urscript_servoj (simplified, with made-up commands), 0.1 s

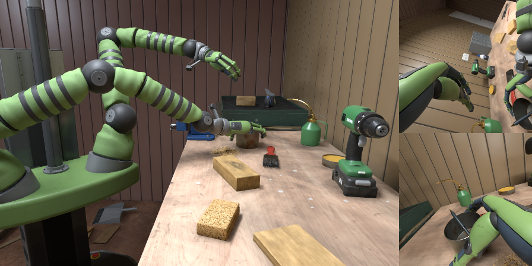R joints -67 77 -6 63 -24 -14 76, 385 626 39, -27 78 -57, 86 46 22, 114, tips 15 -24 142, 23 105 144, 6 105 144. L joints 12 -39 -33 124 -139 -34 51, 333 603 281, 62 44 -65, -77 51 -38, 19, tips 14 -24 147, 23 -58 144, 6 -58 144. Torso joints 372. Camera 1052 -286 335, -70 67 -24, 69 72 0
right: servoj([-1.1623, 1.3443, -0.1117, 1.1027, -0.4211, -0.2491, 1.3215])
right: rq_move(10)
right: set_thumb([0.015, -0.024, 0.142])
right: set_index([0.023, 0.105, 0.144])
right: set_middle([0.006, 0.105, 0.144])
left: servoj([0.2104, -0.6873, -0.5744, 2.1578, -2.4229, -0.5933, 0.8817])
left: rq_move(213)
left: set_thumb([0.014, -0.024, 0.147])
left: set_index([0.023, -0.058, 0.144])
left: set_middle([0.006, -0.058, 0.144])
set_torso([0.372])

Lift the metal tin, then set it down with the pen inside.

right: servoj([-1.1430, 1.2996, -0.0987, 1.1532, -0.4412, -0.2577, 1.3169])
right: rq_move(11)
right: set_thumb([0.015, -0.023, 0.143])
